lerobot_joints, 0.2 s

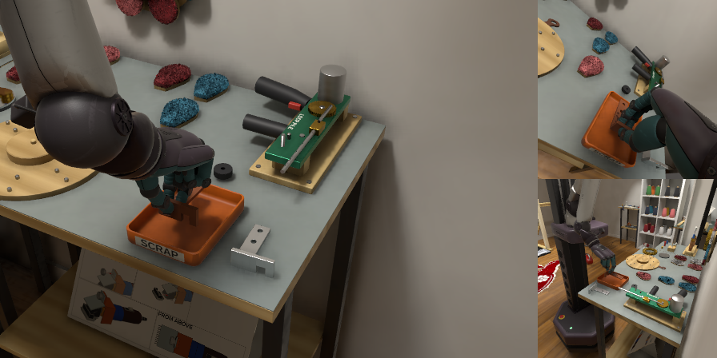R joints -4 39 -31 139 -49 -53 24, 405 -55 58, 13 3 -99, 97 22 13, 1, tips 15 39 124, 24 54 125, 7 55 125, -10 43 56, -22 42 51. Torso joints 713. Base. Camera 24 -483 519, 64 48 -60, 62 -79 4
{"j1.pos": -4.0, "j2.pos": 39.3, "j3.pos": -30.9, "j4.pos": 139.5, "j5.pos": -48.9, "j6.pos": -53.2, "j7.pos": 23.9, "grip.pos": 1, "thumb_x.pos": 15.4, "thumb_y.pos": 38.7, "thumb_z.pos": 123.6, "index_x.pos": 23.6, "index_y.pos": 54.4, "index_z.pos": 125.2, "middle_x.pos": 6.8, "middle_y.pos": 54.5, "middle_z.pos": 125.0, "ring_x.pos": -10.1, "ring_y.pos": 43.2, "ring_z.pos": 55.6, "little_x.pos": -21.8, "little_y.pos": 41.9, "little_z.pos": 50.6, "t1.pos": 712.7, "forward.pos": 0.0, "left.pos": 0.0, "turn_left.pos": 0.0}

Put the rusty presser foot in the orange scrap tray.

{"j1.pos": -3.3, "j2.pos": 42.4, "j3.pos": -30.1, "j4.pos": 139.5, "j5.pos": -46.4, "j6.pos": -56.5, "j7.pos": 21.5, "grip.pos": 1, "thumb_x.pos": 17.2, "thumb_y.pos": 55.8, "thumb_z.pos": 116.6, "index_x.pos": 22.0, "index_y.pos": 45.6, "index_z.pos": 121.2, "middle_x.pos": 5.3, "middle_y.pos": 45.8, "middle_z.pos": 120.9, "ring_x.pos": -10.3, "ring_y.pos": 43.5, "ring_z.pos": 55.4, "little_x.pos": -21.4, "little_y.pos": 41.9, "little_z.pos": 50.6, "t1.pos": 712.7, "forward.pos": -0.1, "left.pos": 0.0, "turn_left.pos": 0.0}
